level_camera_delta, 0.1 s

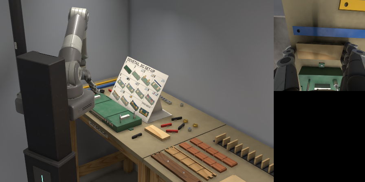R -350 1027 2272, 0 100 0, 81 0 58, 152, tips 0 -93 176, 30 91 178, 0 90 178, -30 91 178. Base. Camera 1053, 0 40 91, 100 0 0

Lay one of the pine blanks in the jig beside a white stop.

R500500500500500500497t500504500i500495500m500495500r500496500 B500500500
